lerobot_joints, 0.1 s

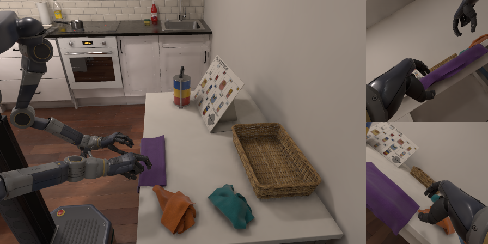R joints 78 59 -128 104 -47 -27 104, 502 -177 926, 54 17 -82, 78 26 57, 53, tips 15 13 124, 24 81 126, 6 81 125, -10 41 66, -21 39 59. L joints 46 -24 -26 64 135 -63 -159, 417 86 820, 87 -25 -43, -42 12 -90, 51, tips 15 -14 124, 24 -80 125, 7 -80 125, -10 -40 66, -22 -39 59. Torso joints 657. Base. Camera 604 -872 1604, 7 83 -55, 100 -8 0
{"right_j1.pos": 77.6, "right_j2.pos": 58.8, "right_j3.pos": -127.8, "right_j4.pos": 104.2, "right_j5.pos": -46.9, "right_j6.pos": -27.1, "right_j7.pos": 103.7, "right_grip.pos": 55, "right_thumb_x.pos": 15.0, "right_thumb_y.pos": 13.0, "right_thumb_z.pos": 124.3, "right_index_x.pos": 23.8, "right_index_y.pos": 81.0, "right_index_z.pos": 125.6, "right_middle_x.pos": 6.4, "right_middle_y.pos": 80.6, "right_middle_z.pos": 125.3, "right_ring_x.pos": -9.5, "right_ring_y.pos": 40.7, "right_ring_z.pos": 65.8, "right_little_x.pos": -21.0, "right_little_y.pos": 38.9, "right_little_z.pos": 59.2, "left_j1.pos": 46.1, "left_j2.pos": -23.7, "left_j3.pos": -25.9, "left_j4.pos": 64.4, "left_j5.pos": 134.8, "left_j6.pos": -62.6, "left_j7.pos": -158.8, "left_grip.pos": 53, "left_thumb_x.pos": 14.8, "left_thumb_y.pos": -14.1, "left_thumb_z.pos": 124.1, "left_index_x.pos": 24.2, "left_index_y.pos": -80.0, "left_index_z.pos": 125.0, "left_middle_x.pos": 6.7, "left_middle_y.pos": -80.2, "left_middle_z.pos": 125.3, "left_ring_x.pos": -9.8, "left_ring_y.pos": -40.1, "left_ring_z.pos": 66.3, "left_little_x.pos": -21.5, "left_little_y.pos": -39.3, "left_little_z.pos": 59.1, "t1.pos": 657.4, "forward.pos": 0.0, "left.pos": 0.0, "turn_left.pos": 0.0}

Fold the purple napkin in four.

{"right_j1.pos": 61.5, "right_j2.pos": 72.0, "right_j3.pos": -124.8, "right_j4.pos": 103.9, "right_j5.pos": -22.4, "right_j6.pos": -31.3, "right_j7.pos": 99.4, "right_grip.pos": 57, "right_thumb_x.pos": 15.0, "right_thumb_y.pos": 12.4, "right_thumb_z.pos": 124.3, "right_index_x.pos": 23.8, "right_index_y.pos": 81.5, "right_index_z.pos": 125.6, "right_middle_x.pos": 6.4, "right_middle_y.pos": 82.3, "right_middle_z.pos": 125.3, "right_ring_x.pos": -9.5, "right_ring_y.pos": 40.7, "right_ring_z.pos": 65.9, "right_little_x.pos": -21.4, "right_little_y.pos": 38.8, "right_little_z.pos": 59.2, "left_j1.pos": 48.8, "left_j2.pos": -23.5, "left_j3.pos": -28.3, "left_j4.pos": 62.5, "left_j5.pos": 134.5, "left_j6.pos": -64.4, "left_j7.pos": -159.8, "left_grip.pos": 58, "left_thumb_x.pos": 14.9, "left_thumb_y.pos": -11.8, "left_thumb_z.pos": 124.1, "left_index_x.pos": 24.2, "left_index_y.pos": -82.2, "left_index_z.pos": 125.0, "left_middle_x.pos": 6.7, "left_middle_y.pos": -82.4, "left_middle_z.pos": 125.3, "left_ring_x.pos": -9.8, "left_ring_y.pos": -40.1, "left_ring_z.pos": 66.4, "left_little_x.pos": -21.3, "left_little_y.pos": -39.4, "left_little_z.pos": 59.2, "t1.pos": 658.3, "forward.pos": -0.2, "left.pos": 0.0, "turn_left.pos": 0.0}
